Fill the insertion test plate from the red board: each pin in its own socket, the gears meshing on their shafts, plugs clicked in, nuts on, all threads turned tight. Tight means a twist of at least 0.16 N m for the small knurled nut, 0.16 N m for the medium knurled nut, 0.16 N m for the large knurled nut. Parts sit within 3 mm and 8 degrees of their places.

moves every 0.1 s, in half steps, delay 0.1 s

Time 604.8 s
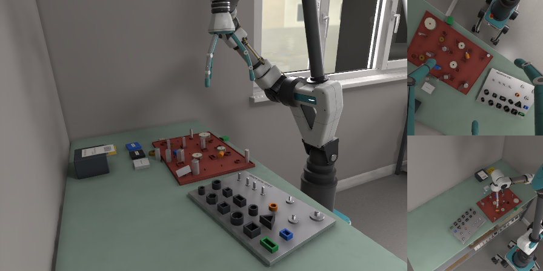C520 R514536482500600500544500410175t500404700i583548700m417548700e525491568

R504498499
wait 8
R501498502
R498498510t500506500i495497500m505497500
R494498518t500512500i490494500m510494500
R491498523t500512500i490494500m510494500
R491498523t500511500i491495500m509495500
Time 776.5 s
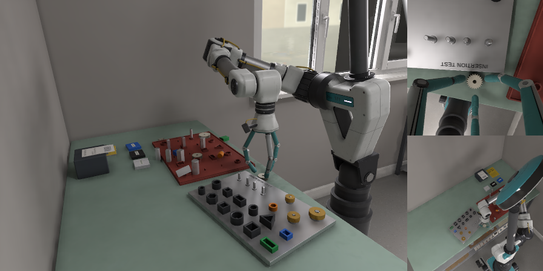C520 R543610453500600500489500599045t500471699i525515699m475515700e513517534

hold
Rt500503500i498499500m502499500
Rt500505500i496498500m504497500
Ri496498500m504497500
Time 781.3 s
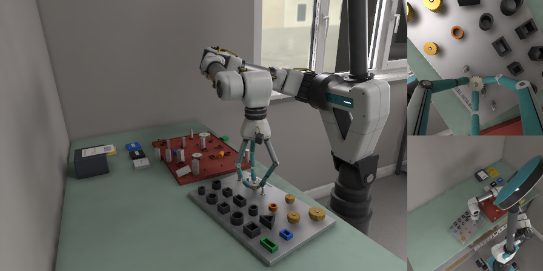C520 R532607431500600499416500554028t500480699i519512699m485509699e510524517

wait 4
Rt500505499i493496498m504498499
Rt500502500i498499500m501499500
Rt500499500i501500500m499500500
Rt500498500i501500500m499501500
Rt500498500i502501500m499501500
Rt500498500i502501500m498501500
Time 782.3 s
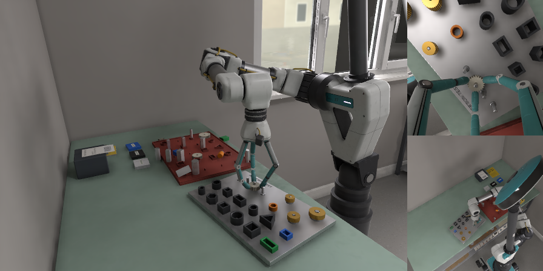C520 R532608431500600499416500554031t500478699i521513699m483510699e509525517

Rt500494500i505503500m494504500
Ri503501500m493504500
hold
Rt500499500i500499500
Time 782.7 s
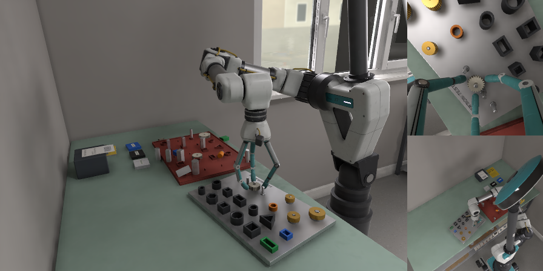C520 R532608431500600499416500554044t500472699i525515699m476514699e509525517

R503494497m499500500
R501474499
R499452504500498500500t500497500i502501500m497501500
R481432531500494500500t500496500i503501500m497502500e508474545
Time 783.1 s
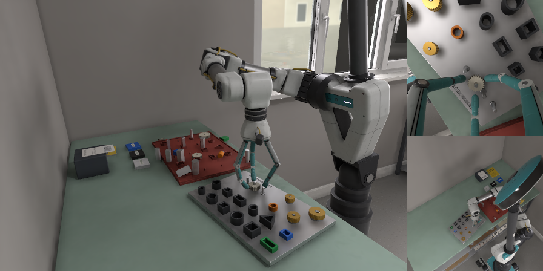C520 R532606431500600499416500554044t500472699i525515699m476514699e510525517

R457426563501490499500e509476580
R432442597500486500500t500499500
R416466621500484500500
R407486634501482501500
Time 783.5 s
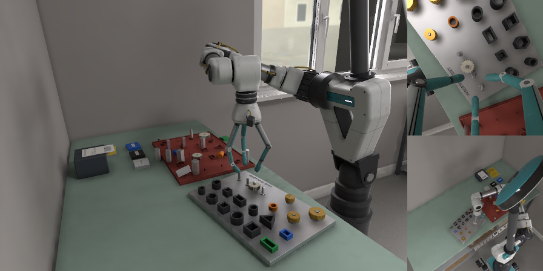C520 R525596441500600499413501549051t500468700i528516699m473516699e511521527

R403494639503480500500e520532643
R403496642503480500500e528532637
R402498640503480500500e534530630
R402498640501480501500
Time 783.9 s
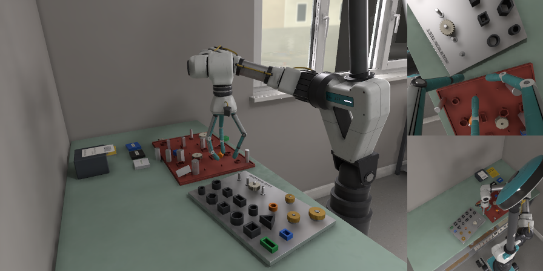C520 R508595466501600499408501538051t500468700i528516699m473516699e515527555

R403498639501480501500
R407498637501480501500
R412500628501480501500
R431508602501484501500e533526565
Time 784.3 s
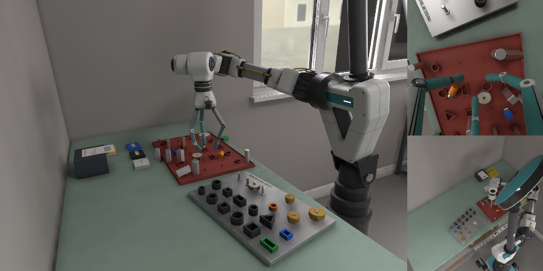C520 R495595485501600499404501530051t500468700i528516699m473516699e520531568

R453516571e524516543
R475516540e513510522
hold
R497502506501498501500
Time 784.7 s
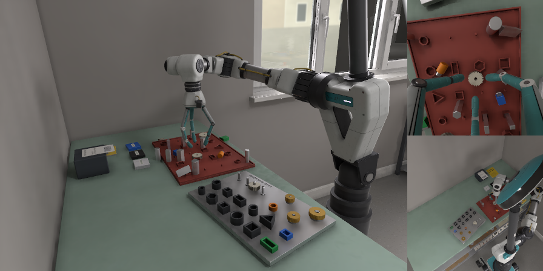C520 R487598496501600500403501524051t500468700i528516699m473516699e525534576

hold
hold
R503498497
hold
hold
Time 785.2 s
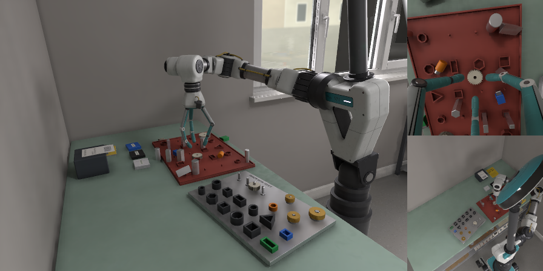C520 R487598497500600500403500523051t500468700i528516699m473516699e525534577

hold
R503498497
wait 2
R504514498
R503532500500502500500
R503546500
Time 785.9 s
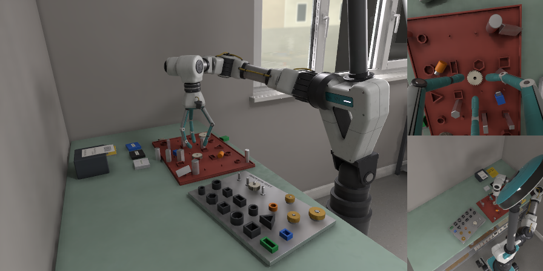C520 R487599496500600500403500523051t500468700i528516699m473516699e525534576

R503550500
R504548498
R504544498
R501530499
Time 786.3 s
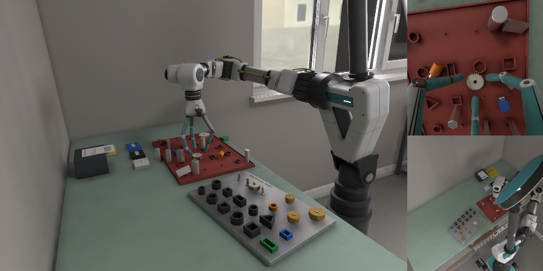C520 R487606497500600500403500524051t500468700i528516699m473516699e524537577

hold
hold
Rt500503500i497499500m502498500
Rt500505500i496498500m504497500
